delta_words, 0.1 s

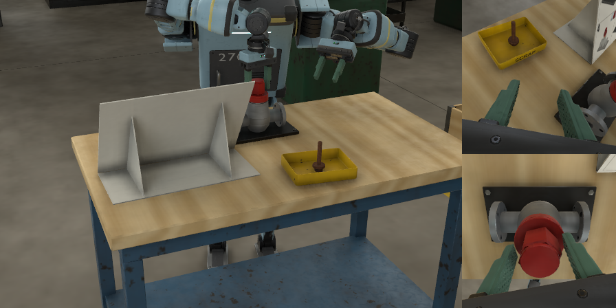R 78 651 1888, 0 100 0, -83 0 -56, 60. L 285 605 1847, -39 65 -64, -85 0 52, 50. Base. Camera 807, 0 42 91, 100 1 0

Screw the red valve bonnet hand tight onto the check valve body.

R right 0 ccw 25 L right 0 B500500500
